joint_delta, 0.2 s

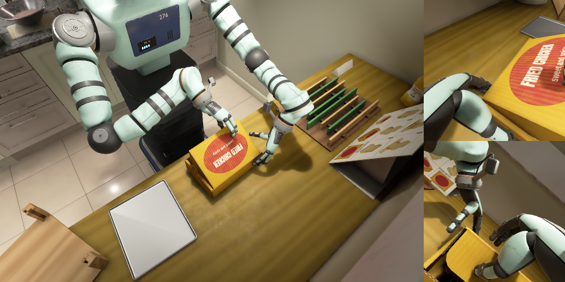R joints 65 29 -64 120 43 -114 123, 489 18 871, 33 15 -93, 94 4 34, 43, tips 13 9 105, 17 65 106, 4 64 105. L joints 58 21 -18 65 99 -107 48, 564 71 804, -59 -35 -73, -78 49 39, 81, tips 13 10 103, 17 -91 103, 3 -90 105. Torso joints 187. Base. Camera 822 -278 1445, -47 33 -82, 60 80 -3

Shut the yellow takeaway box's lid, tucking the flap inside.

R486502466500424521509484t499507499i500500500m500500500 L500500500499501499500500t500500500i501503501m500500500 B500500500
